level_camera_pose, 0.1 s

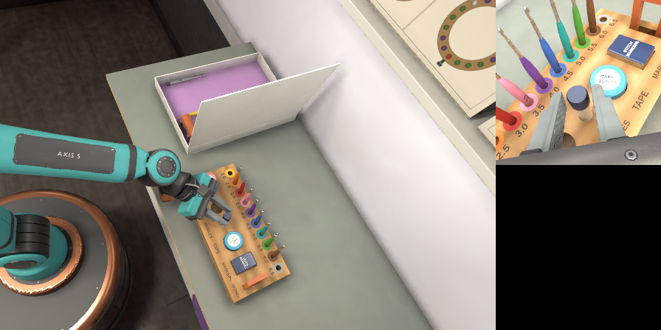R 98 866 311, 77 58 -25, -31 -1 -95, 28. Camera 1743, 16 87 47, 98 -18 0
R525716328577558475469499405028

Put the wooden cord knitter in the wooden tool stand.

R517712331575561474467501406028
